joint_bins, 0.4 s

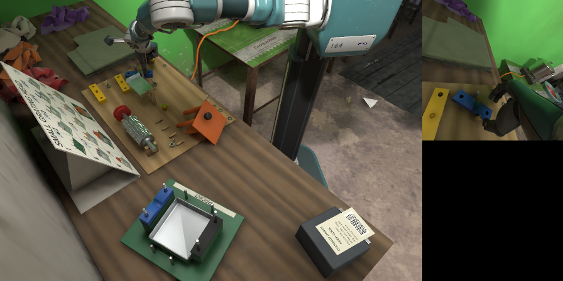R joints 127 63 94 96 30 23 -115, -154 -632 856, -1 -1 -100, -100 1 1, 42, tips 15 18 124, 24 75 126, 6 75 125, -10 40 66, -21 39 60. Torso joints 666. Base. Camera 837 -439 1556, -64 4 -77, 8 100 -2

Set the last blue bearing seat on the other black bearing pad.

125 132 135 125 126 125 132 112 128 128 128 128 128 128 128 128 128 128 128 128 128 128 128 128 128 128 128
